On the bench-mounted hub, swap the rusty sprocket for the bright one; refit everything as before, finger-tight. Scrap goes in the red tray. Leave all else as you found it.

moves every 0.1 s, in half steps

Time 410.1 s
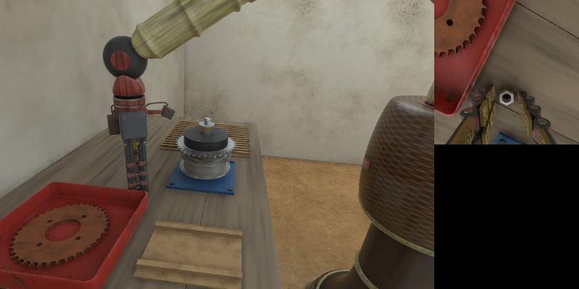C524 R457584377500600500458500591035e551465386

hold
hold
R502496502500500500482
hold
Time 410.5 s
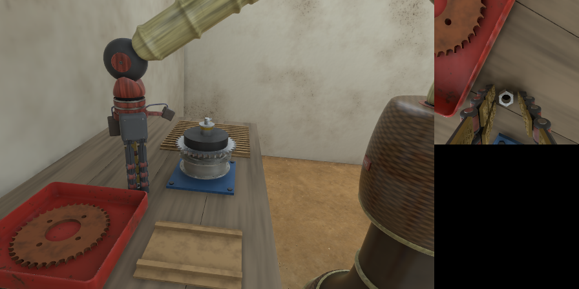C524 R457585377500600500458500591035e551466386

hold
hold
hold
hold
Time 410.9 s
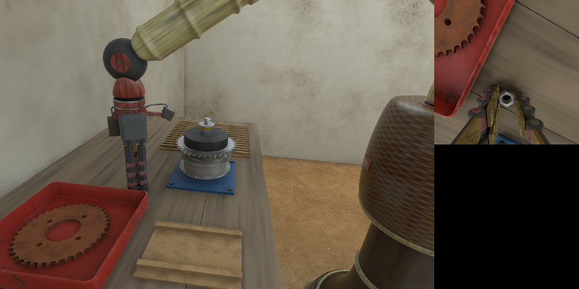C524 R457585378500600500458500591022e550466386

hold
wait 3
R504478501
R504460501500498500500
R502430500500486500500
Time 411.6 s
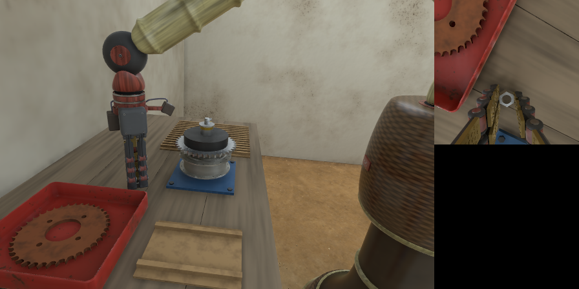C524 R457580378500600500457500590021e551463386

R504412501500472500500
R511392504498454500500
R522388510500442500500
R536388520500432500500
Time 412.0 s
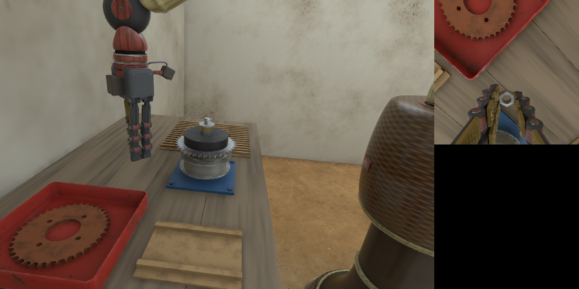C524 R460560378499600500430499571021e555449387

R552398529500426498500
R570412540500426498500
R583430546500428498500
R590444551500432498500
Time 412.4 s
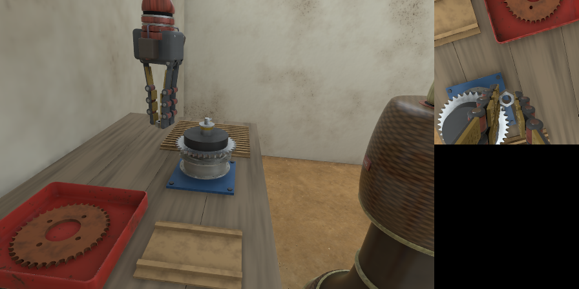C524 R474544386499600500404499528021e566428391

R597454554500436498500
R599460554502438498500
R597464552502440500500
R579484543500442498500
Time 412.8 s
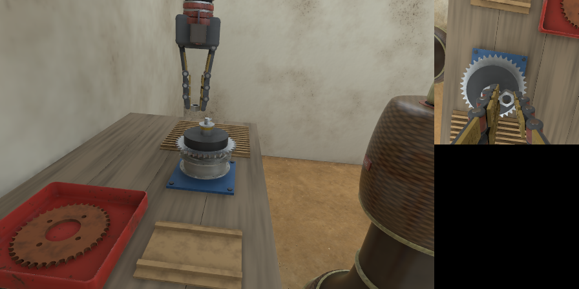C524 R492537397499600500401499486021e581412396

R559508532500448498500
R532528519502466498500
R511528506
R502516502500496500500
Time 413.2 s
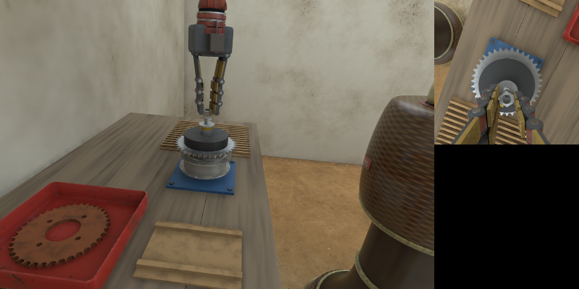C524 R497542400500600500406500466021e583411398

hold
R505494503500500500500
hold
hold
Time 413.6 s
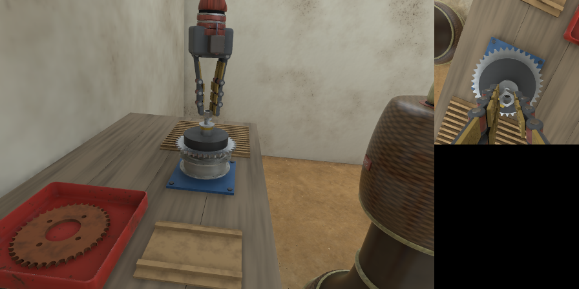C524 R498542400500600500406500466021e583411398

R502498500
hold
hold
hold
R504500499
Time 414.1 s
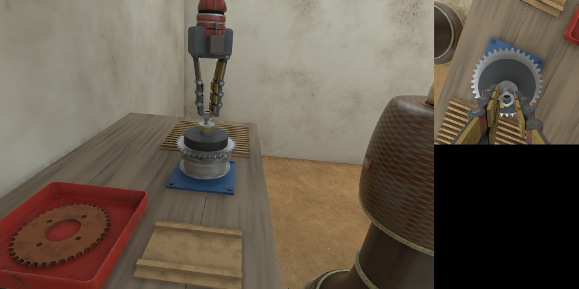C524 R498543400500600500406500466021e583411398

R504504499
R504508499
R502508502
R502508502
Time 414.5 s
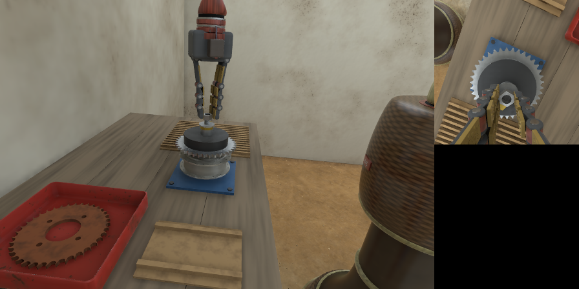C524 R498545399500600500406500466021e582412398

R502508500
R502506500
R504506499
hold
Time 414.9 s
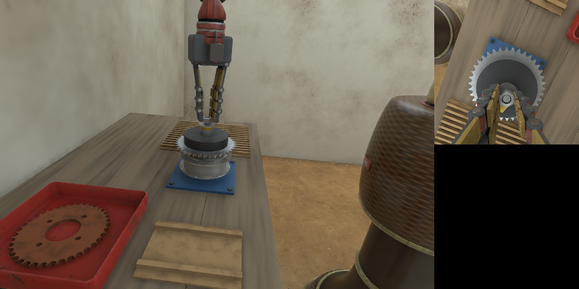C524 R498546399500600500406500466021e581413398

R504500499
R504500499498500500500
hold
hold
R504500499500550500500
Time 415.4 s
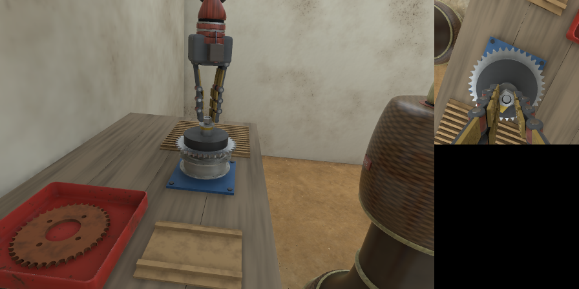C524 R498546400500600500406500466021e581413398

R502500500500598500500
R502500500500626500500
R502500500498628500500
R502500500500628500500
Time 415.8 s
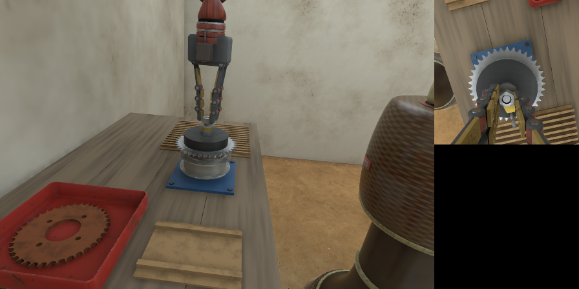C524 R498547400500600500408500540021e581413398

R502500502500628500500
R502500502500630500500
R502500502498630500500
R502500502498628500500
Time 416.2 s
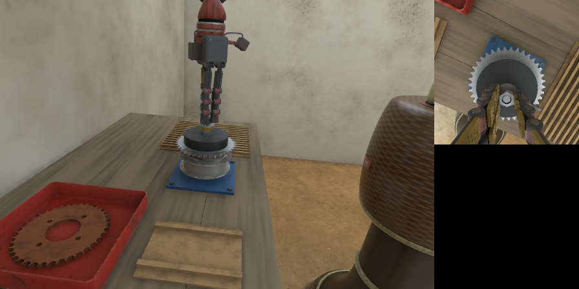C524 R497547400500600500473500596021e581413398

R502500502500628500500
R504500501500630498500
R504500501500630500500
R504500501500628500500
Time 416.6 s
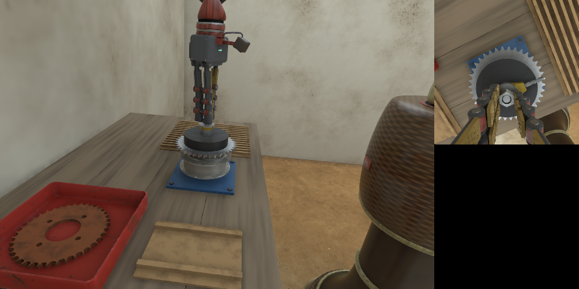C524 R497547400500600500558500581021e581413398

R504500501500628500500
R504500501500628498500
R504500501500630498500
R504500501500630500500
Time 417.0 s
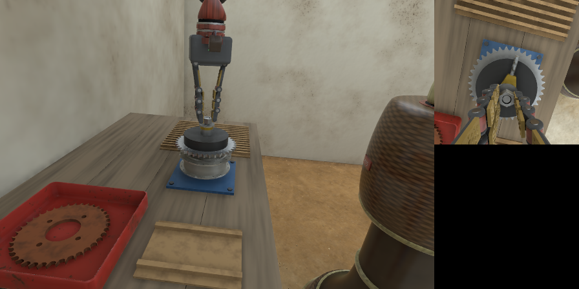C524 R498547400500600500600500507021e581413398

R506500501500628500500
R504500501500628498500
R504500499500630498500
R504500499500630498500
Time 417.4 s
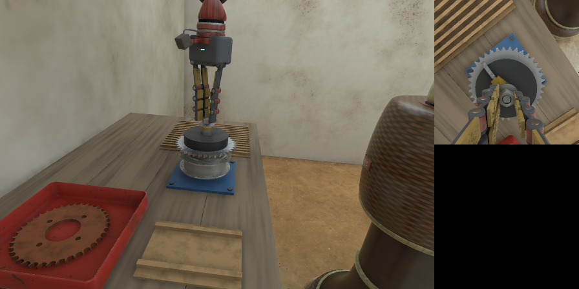C524 R498547400500600500568500427021e581413398

R504500499500620500511
R504500499500578500500
R504500499500534498500
hold
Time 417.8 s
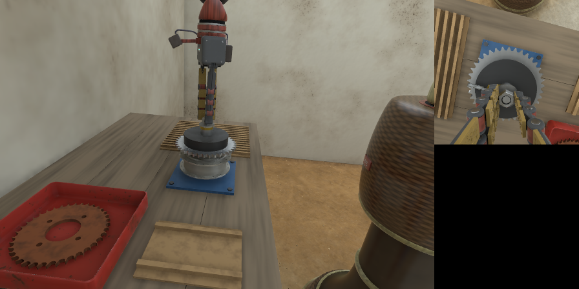C524 R498547399500600500518500402026e581413398

hold
R505496503
R505496503500492502500
R504496501500452502500
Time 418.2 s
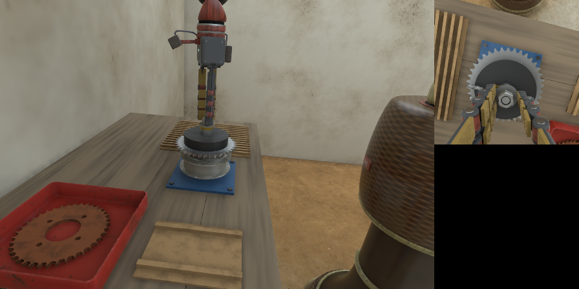C524 R498547399500600500519500402033e581413398

R502496502500406502500
R502496502500380500500
R502496502500376500500
R502496502498376500500
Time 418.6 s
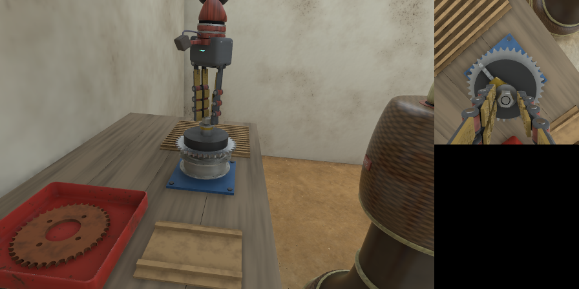C524 R498547399500600500580500439033e581413398

R502496502498374500500
R502496502498374502500
R502496502500374502500
R504496501500376502500
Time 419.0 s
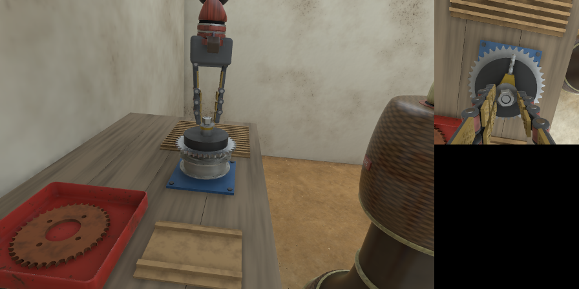C524 R498547400499600500597501522033e581413398

R502496502500376500500
R502498502500376500500
R502498502500374500500
R504496501498374500500
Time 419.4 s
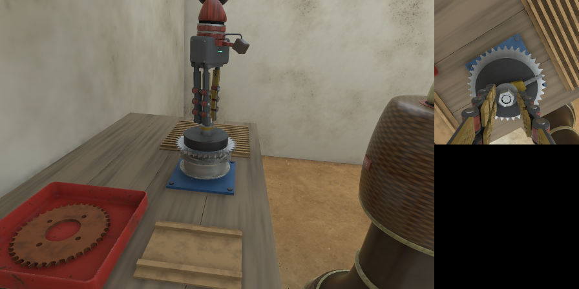C524 R498547400500600500546500589033e581413398

R502496500498374500500
R502496502498376502500
R502498502500376502500
R504496501500376502500
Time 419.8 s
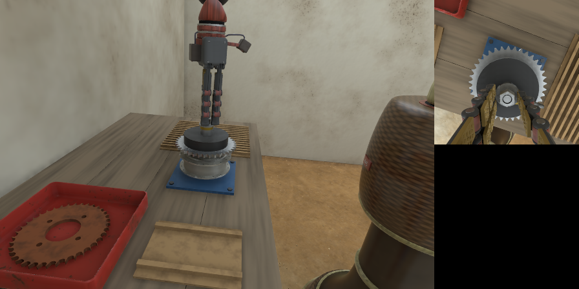C524 R498547400500600500461500592033e581413398

R502496502500374502500
R502496502500374500500
R502496502500374500500
R502496500498376500500
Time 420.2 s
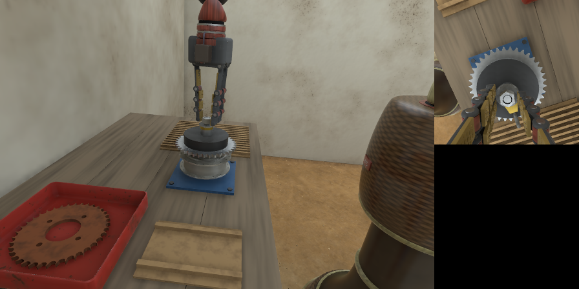C524 R498547400500600500404500529033e581413398

R504496501498376502500
R502494502498376502500
R500492502500382502484
R500492502500422500500
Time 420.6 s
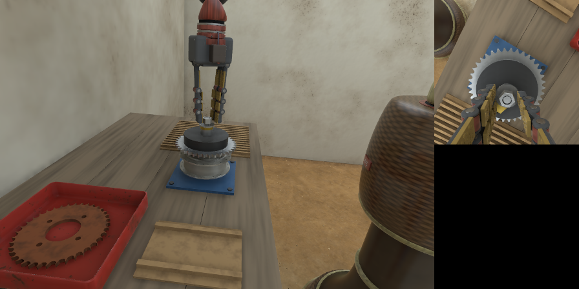C524 R498547400500600500415500447033e581413398

R502496502500468500500
hold
hold
hold
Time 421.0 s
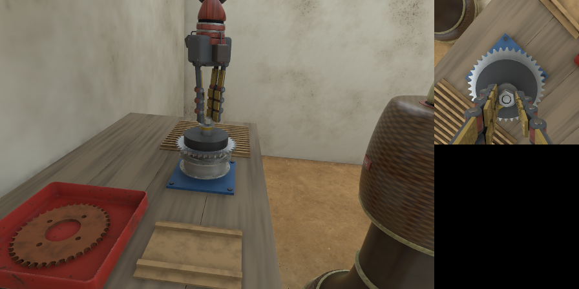C524 R498547400500600500423500436024e581413398

hold
hold
R502496502500508500500
R502496502500548500500
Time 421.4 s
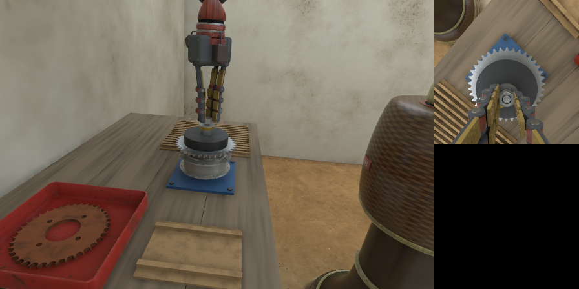C524 R498547400500600500422500437021e581413398

R502496502500594500500
R502496502500620500500
R502496502500624500500
R502496502500624500500
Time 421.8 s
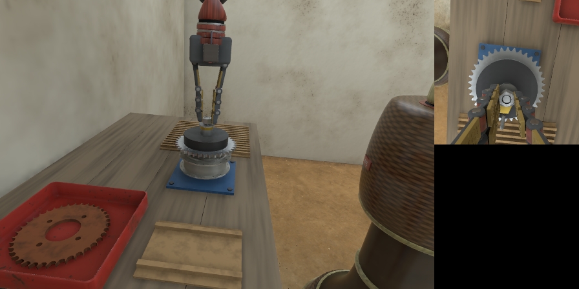C524 R498547400499600500400499505021e581413398

R502496502500624498500
R502496502500626498500
R502496502500626498500
R504496501500626498500
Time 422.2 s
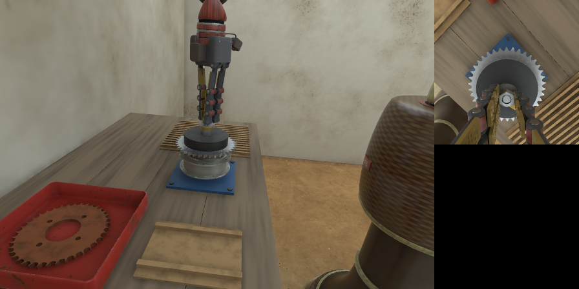C524 R497547400499600500440500580021e581413398

R504496501500624498500
R504496501500624498500
R504496501500626498500
R504496501500626498500
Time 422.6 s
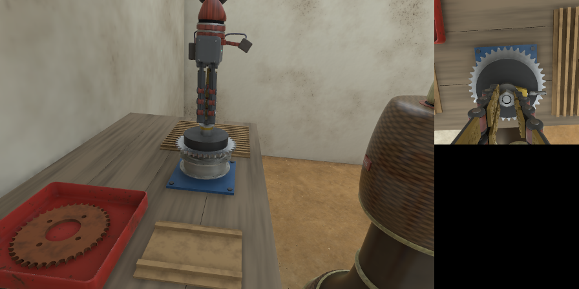C524 R497547400500600500522500597021e581413398

R504496501500626498500
R504496501500624498500
R504496501500624498500
R504496501502626498500
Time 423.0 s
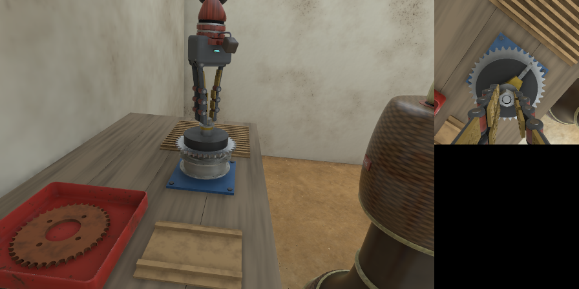C524 R498547400499600499589501546021e581413398

R504496499502626498500
R504496499500626498500
R502496500500624500500
R502496502500624500500
